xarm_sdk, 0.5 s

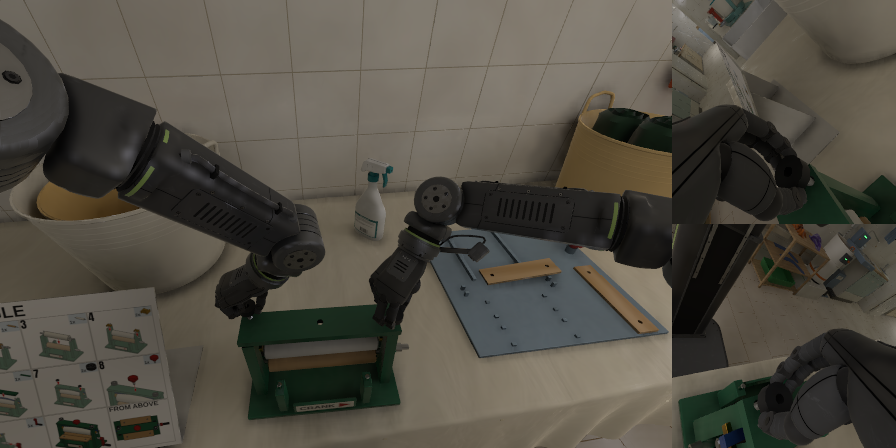R 423 -126 226, 0 1 -100, -66 76 0, 22, tips 13 20 104, 20 55 105, 5 55 105, -9 36 47, -18 35 43. L 456 123 224, 1 2 -100, -8 -100 -2, 21, tips 11 -22 104, 20 -56 105, 5 -55 105, -8 -36 47, -18 -35 43. Base. Camera 140 -7 660, 77 -6 -63, -7 -100 0
right.set_servo_cartesian([422.7, -126.5, 225.7, 179.8, 0.5, -139.1])
right.set_gripper_position(234)
right.move_thumb(13.2, 20.0, 104.5)
right.move_index(19.8, 55.0, 105.3)
right.move_middle(5.4, 54.6, 105.2)
right.move_ring(-8.8, 35.8, 46.7)
right.move_little(-18.4, 35.5, 42.8)
left.set_servo_cartesian([456.1, 122.8, 224.5, -178.6, -0.3, -4.8])
left.set_gripper_position(224)
left.move_thumb(11.1, -21.8, 104.2)
left.move_index(19.6, -56.4, 105.2)
left.move_middle(4.7, -54.7, 105.4)
left.move_ring(-8.2, -36.1, 47.3)
left.move_little(-18.3, -34.7, 42.7)
base.move(0.0, 0.0, 0.0)

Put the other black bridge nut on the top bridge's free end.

right.set_servo_cartesian([423.0, -125.8, 224.8, 179.9, 0.7, -139.1])
right.set_gripper_position(76)
right.move_thumb(13.1, 34.0, 101.3)
right.move_index(19.2, 49.8, 103.8)
right.move_middle(4.9, 46.1, 101.6)
right.move_ring(-8.5, 35.5, 46.8)
right.move_little(-18.0, 35.0, 42.8)
left.set_servo_cartesian([456.2, 122.9, 222.9, -178.7, -0.3, -4.8])
left.set_gripper_position(66)
left.move_thumb(13.0, -33.8, 101.2)
left.move_index(18.6, -48.6, 103.2)
left.move_middle(5.5, -50.4, 103.2)
left.move_ring(-8.2, -36.2, 47.2)
left.move_little(-17.8, -34.0, 43.2)
